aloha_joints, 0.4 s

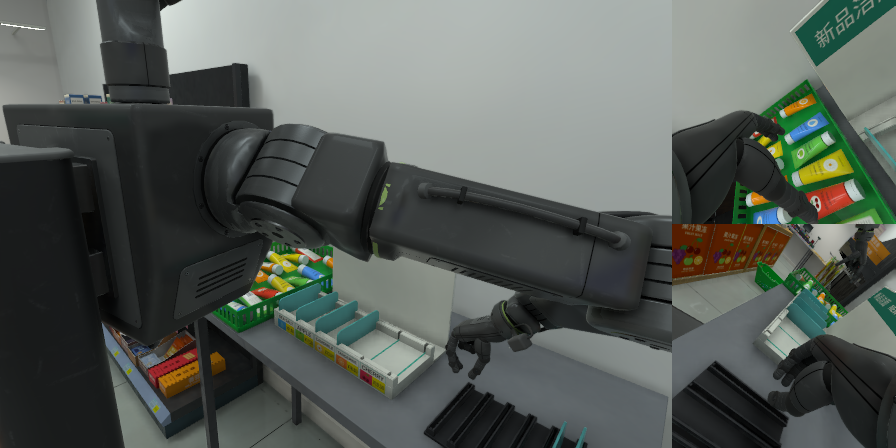R joints 48 79 -78 99 121 -49 -81, 393 -332 102, -2 3 -100, 20 98 3, 14, tips 13 26 105, 20 53 105, 5 53 105, -8 34 56, -18 33 50. L joints 75 57 -85 110 48 -66 61, 548 224 213, -2 2 -100, -100 0 2, 81, tips 13 11 103, 20 -89 104, 5 -89 105, -9 -33 56, -18 -32 50. Torso joints 828. Base. Camera -206 -424 535, 82 50 -28, 53 -85 1
[1.301, 0.990, -1.479, 1.923, 0.837, -1.160, 1.065, 1.00, 0.013, 0.011, 0.103, 0.020, -0.089, 0.104, 0.005, -0.089, 0.105, -0.009, -0.033, 0.056, -0.018, -0.032, 0.050, 0.840, 1.379, -1.356, 1.728, 2.115, -0.859, -1.420, 0.17, 0.013, 0.026, 0.105, 0.020, 0.053, 0.105, 0.005, 0.053, 0.105, -0.008, 0.034, 0.056, -0.018, 0.033, 0.050, 0.828, 0.000, 0.000, 0.000]

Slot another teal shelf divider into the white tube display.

[1.301, 0.989, -1.479, 1.922, 0.837, -1.161, 1.065, 1.00, 0.013, 0.010, 0.103, 0.020, -0.089, 0.104, 0.005, -0.090, 0.105, -0.009, -0.033, 0.056, -0.018, -0.032, 0.051, 0.742, 1.504, -1.325, 1.512, 2.336, -1.002, -1.800, 0.17, 0.013, 0.026, 0.105, 0.020, 0.053, 0.105, 0.005, 0.052, 0.105, -0.008, 0.034, 0.055, -0.018, 0.033, 0.050, 0.828, 0.000, 0.000, 0.000]
